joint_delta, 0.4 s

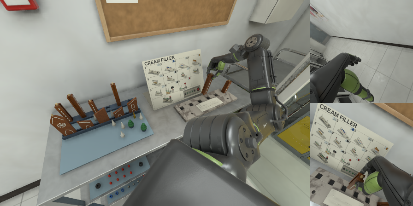R joints 134 125 -85 81 81 -94 -16, 166 -701 207, 10 20 -98, 90 -44 0, 10, tips 15 28 124, 15 62 126, 7 45 63, -10 42 56, -22 42 51. L joints -23 62 70 134 67 -113 38, 268 482 256, 1 0 -100, -85 -53 -1, 96, tips 15 12 123, 21 -106 124, 4 -106 125, -13 -107 122, -28 -104 102. Torso joints 443. Base. Head -52 46. Camera 69 -64 565, 43 -55 -72, -79 -61 0

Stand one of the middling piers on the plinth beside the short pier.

R455406560185484516277490t501514496i502487496m500500500r500500500l501500500 L499499499501499501500500 T501 B500500500
